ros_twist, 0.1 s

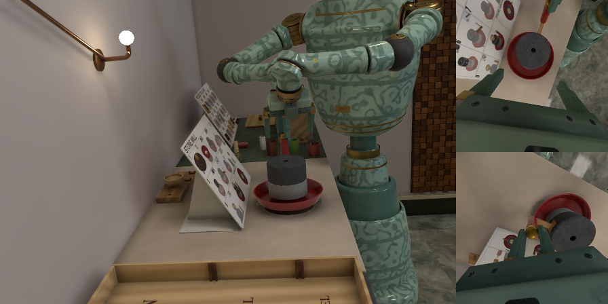R 364 -102 203, -1 0 -100, 30 96 0, 26. L 528 42 271, -30 -29 -91, -70 71 1, 110. Base. Camera 1510 770 603, -67 -68 -30, -68 72 -10

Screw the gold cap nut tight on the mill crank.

right_twist: {linear: {x: 0.005, y: 0.002, z: 0.001}, angular: {x: -0.03, y: 0.00, z: -2.02}}
right_gripper: {position: 0.022}
left_twist: {linear: {x: 0.000, y: 0.000, z: 0.000}, angular: {x: 0.00, y: 0.00, z: 0.00}}
left_gripper: {position: 0.110}
cmd_vel: {linear: {x: 0.000, y: 0.000}, angular: {z: 0.00}}
